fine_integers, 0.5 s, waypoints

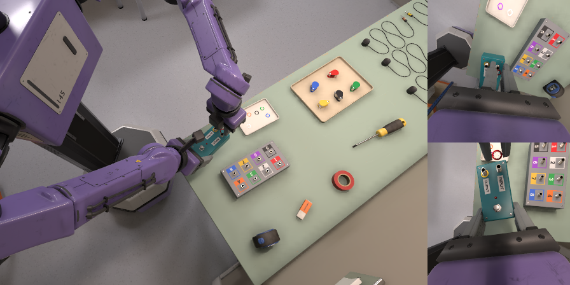R 482 -81 96, 32 48 -82, 84 -55 0, 60. L 544 -13 150, 0 0 -100, 84 -55 0, 15. Camera 580 -318 820, -8 35 -93, 98 19 -1
48212,-8065,9643,-24168,-13049,-7696,5979,54430,-1271,14951,27650,14906,57,1461

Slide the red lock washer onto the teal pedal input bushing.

48192,-8102,9733,-24142,-13033,-7746,4972,54342,-1347,13749,27657,14879,79,1350
